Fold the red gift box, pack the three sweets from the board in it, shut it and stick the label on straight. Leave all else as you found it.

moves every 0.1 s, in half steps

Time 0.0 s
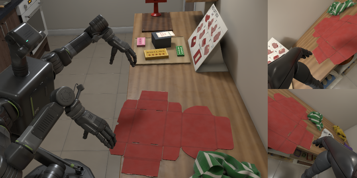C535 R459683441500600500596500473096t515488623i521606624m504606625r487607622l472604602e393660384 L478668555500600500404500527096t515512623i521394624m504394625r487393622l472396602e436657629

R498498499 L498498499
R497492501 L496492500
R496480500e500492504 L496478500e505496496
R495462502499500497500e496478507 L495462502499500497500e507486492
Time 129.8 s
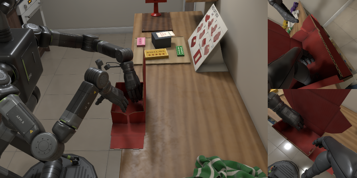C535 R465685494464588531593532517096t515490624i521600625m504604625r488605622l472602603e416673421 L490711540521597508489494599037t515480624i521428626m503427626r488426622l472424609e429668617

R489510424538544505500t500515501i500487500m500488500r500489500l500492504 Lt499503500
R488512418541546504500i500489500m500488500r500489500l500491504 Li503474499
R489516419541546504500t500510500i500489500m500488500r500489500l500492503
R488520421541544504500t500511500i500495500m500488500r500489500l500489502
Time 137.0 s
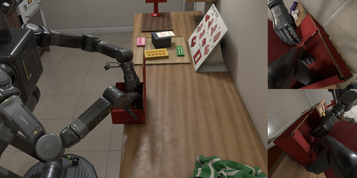C535 R493702500543590502505495600050t515515625i521581625m504579625r488580622l473581609e417679428 L490711540521597509489493599038t515480624i521427625m503427626r488426622l472424609e430668617

hold
Lt499504500
R503504499498500499500t500505500i500499500m500495500r500495500l500496500
R504506502499500497500i499500500
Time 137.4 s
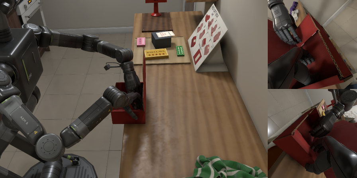C535 R493702500543590502506495600049t515516625i522580625m504579625r488579622l473581609e417679428 L490711540521597509489493599038t515480624i521427625m503427626r488426622l472424609e430668617

R502510505500500496500t500505500m500495500r500495500
R502510508500500496500t500500499m500495500r500495500l500496500 Li502475501
R501512507500500496500t500508499i500496500m500498500 Lt499503501
R501512503500500496500t502525494i500488498m501495498
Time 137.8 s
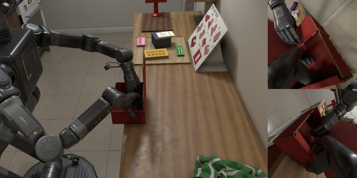C535 R493703501547588502506495600047t514514624i521580625m504573625r488572622l473575609e416680428 L490711540521597509489494599039t515481624i521428625m503427626r488426622l472424609e430668617

R501514498498500495500t504541487i500481496m501493497
R501514498498500495500t506544484i500480496m501491497 Lt500501500
R500516504501498494500t506542484i500482496m500491498l500498500
R499514511503498495500i500486497m500492499r500496500l500495500 Lt501499500i503474500
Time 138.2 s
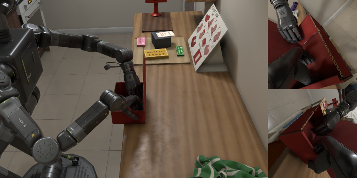C535 R493705497551586500507496600019t513530622i521564623m505564622r488572622l473574609e413681426 L490711540521597509489493599041t514483625i521428625m503427626r488426622l472424609e429668617

R500514513503498495500r500495500l500495500 Lt501498500
R499518515502498496500 Li503473499
R499518511502498496500 Lt500498499i503473499
R498518508503498495500 Li503473499
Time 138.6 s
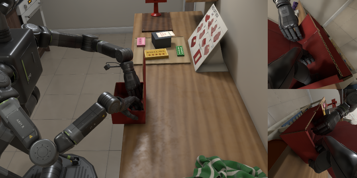C535 R493705497555584500507495600016t512531621i521564623m504562623r488567622l473569609e411682424 L490711541521597509489494599039t515481625i521427625m503427626r488426622l472424609e429668617

R498516504504498493500t507531487
R497516501506498494500
R498514499506498494500i500488496m500495498
R499514497503500495500 Li503473500
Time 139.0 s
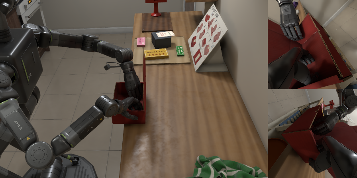C535 R492705496560580504506491599016t511534621i521566624m504564624r488567622l473569609e408683422 L490711541521597509489494599037t515479624i521427625m503427626r488426622l472424609e429668617

R497512496503500495500t507527488i499486495m500493497
R497512494504500493500t508531487i499480494m500486496r499496500l500496500 Lt499503501
R498512492503500495500i499479493r499495500l500494500
R498510495
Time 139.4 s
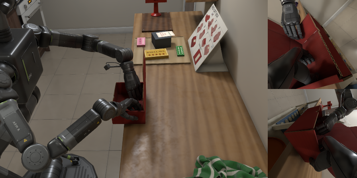C535 R492706495564576506505488599014t511537621i520567624m503565625r487564622l473566610e405684420 L490711541521597509489494599038t515480625i521426625m503427626r488426622l472424609e429668617

Rt508529486i500478493m501484494r501493498 Lt499503500
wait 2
R502510496 Lt500503499
R502508496
R501506498
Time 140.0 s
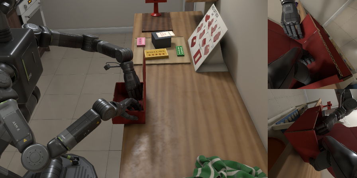C535 R492705495564576506505488599014t511536622i521566625m503565625r488563622l473563609e405684420 L490711541521597509489494599037t515479624i521427625m503427626r488426622l472424609e429668617

R501504498
hold
Rt508531484m502485493 Lt499504500
hold
Lt498505500
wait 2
R499504497
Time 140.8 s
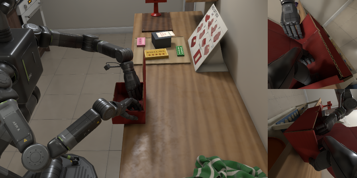C535 R492705495564577505506488599014t512536622i521566625m505564625r488562622l473563609e405684420 L490711540521597508489494599038t515480624i521427625m503427626r488426622l472424609e429668617

R501502498 Li503472499
R501500498r500496499
R500498500
hold
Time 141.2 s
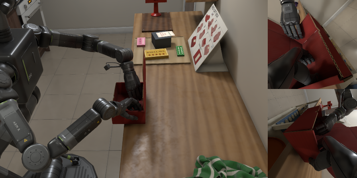C535 R492705495564577505506489599014t512536622i521565625m505564625r488562622l473563609e405684420 L490711540521597509489494599039t515481624i521427625m503427626r488426622l472424609e429668617

hold
hold
Lt499503500
hold
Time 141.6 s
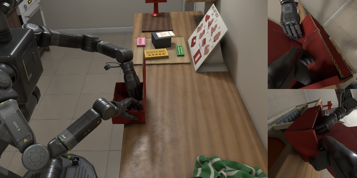C535 R492705495564577505506489599009t513537622i521561624m505561624r488561622l473563609e405684420 L490711540521597509489494599039t515481624i521427625m503427626r488426622l472424609e429668617

Rt507533483i499482493m500484493l499499500
Rl499496500 Lt499502500
Rt506531484i499487495r500496499
hold
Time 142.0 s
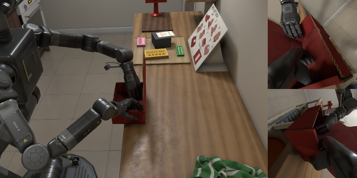C535 R492705495564577505506489599003t513539622i521557623m506558624r487560621l472561610e405684420 L490711540521597509489494599040t515482624i521427625m503427626r488426622l472424609e429668617

R498504504502500496500t505526488i499491497m499489495r500497499l501497499 Lt499501500
R499514502505500491500t504522491i500493498m499490496r500498500
R497524501506500489500t504519493i500495498m499491496l502497499 Lt499501500
R497530501t504517494i500497499m500492496l502498499 Lt499501500
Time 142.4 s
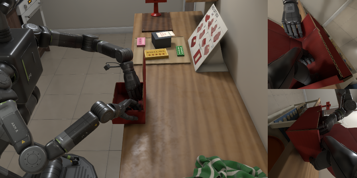C535 R492706495569572507505486599004t511539622i521557623m504558624r487561622l471561609e402685419 L490711541521597509489493599039t514480624i521427625m503427626r488426622l472424609e429668617

R499538502t505515495r501497499
R501542503t506514495i500498499m501492496l503498499
R502544501t508514495i500499499m500493497l503499500 Lt500502500
R502542501t507513496m500497500r500497499l500499500
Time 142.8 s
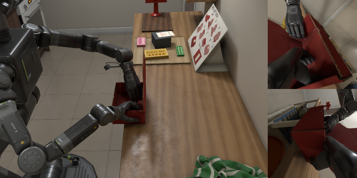C535 R492709495569572507505486599004t509538622i521557623m504558623r488560622l473562609e401687420 L490711541521597509489493599039t514480624i521426625m503427626r488426622l472424609e430668617

R502546501
Ri500499500 Li503474500
Rt507513496 Lt501502500
hold
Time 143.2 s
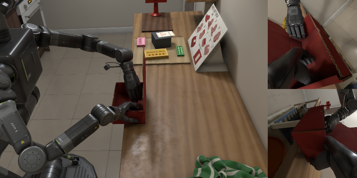C535 R492710495568573507506486599005t509537622i521557623m504558624r487560622l472562609e401687420 L490711541521597509489493599038t514480624i521426625m503427626r488426622l472424609e430668617

hold
R503528499t504507498m500499499r500499500 Lt501505500i503472499m501498500r500498500l500498500
R503520499t500501500i500501500m500499500r500500501l501500500
R503510499t500499500m500501500r500501500l500501500
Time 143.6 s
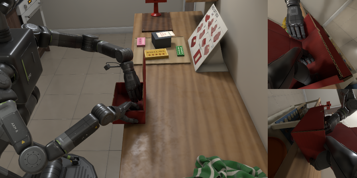C535 R491710495567574507506486599007t508536623i521557623m504558624r487560622l472562609e402687420 L490711541521597509489493599040t515481625i521426625m504425626r488424622l472422609e430668617

R503500499t500498500i500502500m500502500r500502500l500502500 Lt500505500
R505490498t501498500i500503500m500503500r500503499l500503500 Li503471499
R505482498498500495500t501498500i500503500m500503500r500503500l500504500 L499528502
R508482498485500490500t503490501i500511502m500510501r500510500l500510500 L498520499
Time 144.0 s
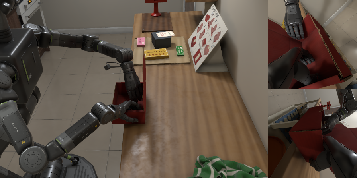C535 R492707495568573506505488599013t509533623i521560623m504561625r487563622l472566609e402686420 L490711540521597509489493599042t516482625i521426625m504425626r488424622l472422609e430668617

R508488498472500485500t504487501i500514502m500512500r500511500l500511500 L500512496i503470499
R510494499466500484500t504489502m500511501r500510500l500509500 L502504492504502502500
R511496497463498484500t503493501i500505501m500506500 L503498490504504502500t499499499i501486498
R510496494463498484500t502497500 L501488489t500490499i499512500m500502499
